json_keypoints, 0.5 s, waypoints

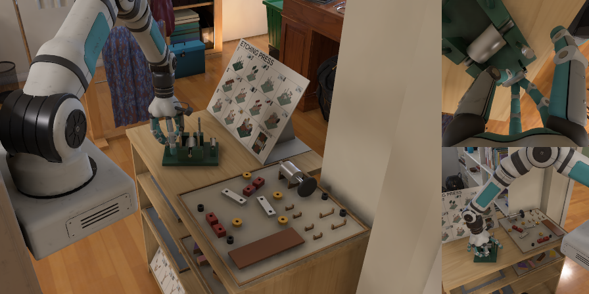R 516 346 66, -9 -11 -99, -76 65 0, 12, tips 0 -15 147, 89 -29 145, 7 11 147, -8 11 146, -90 -29 145. Base. Camera -127 -704 842, 53 64 -55, 77 -64 -1
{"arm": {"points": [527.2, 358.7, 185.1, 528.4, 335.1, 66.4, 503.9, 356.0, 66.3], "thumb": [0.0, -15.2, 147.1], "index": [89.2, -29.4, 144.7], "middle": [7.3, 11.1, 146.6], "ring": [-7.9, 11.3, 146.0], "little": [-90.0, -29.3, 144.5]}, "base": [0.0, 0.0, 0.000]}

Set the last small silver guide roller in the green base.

{"arm": {"points": [517.8, 347.0, 178.5, 524.7, 339.2, 58.6, 509.1, 352.6, 58.5], "thumb": [1.0, 1.3, 137.2], "index": [89.3, -29.5, 144.5], "middle": [1.6, -2.5, 138.7], "ring": [-3.3, 0.5, 139.9], "little": [-89.0, -29.3, 145.5]}}
